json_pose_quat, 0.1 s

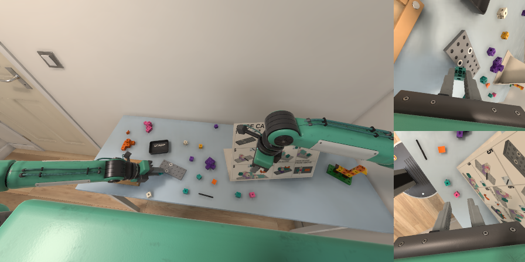R 391 -177 1005, 0 0 -100, 94 -34 0, 32. L 400 223 825, 36 -58 -73, 30 -67 68, 19. Base. Head 6 50. Camera 131 9 1487, 64 7 -77, 11 -99 0
{"right": {"position": [0.391, -0.177, 1.005], "rotation": [0.000, -0.818, -0.576, -0.003], "gripper": 0.032}, "left": {"position": [0.400, 0.223, 0.825], "rotation": [0.349, 0.906, 0.209, 0.117], "gripper": 0.019}, "base": [0.000, 0.000, 0.000], "head": [0.110, 0.873]}

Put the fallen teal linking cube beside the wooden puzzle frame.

{"right": {"position": [0.391, -0.177, 1.004]}, "left": {"position": [0.396, 0.229, 0.824], "rotation": [0.357, 0.863, 0.350, 0.077], "gripper": 0.000}}
